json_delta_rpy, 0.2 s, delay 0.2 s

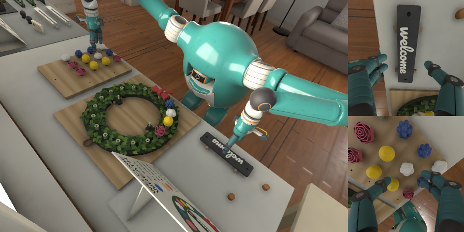R 402 -497 868, 0 2 -100, -70 -72 -1, 63, tips 0 -41 145, 12 40 146, -12 39 146. L 339 319 844, -1 0 -100, 100 2 -1, 80, tips 0 49 146, 12 -48 147, -12 -48 147. Base. Camera 855 368 1413, -57 -37 -74, -68 71 16

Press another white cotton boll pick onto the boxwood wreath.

{"right": {"position": {"x": -0.1, "y": -0.4, "z": -0.3}, "grip": 0.51}}
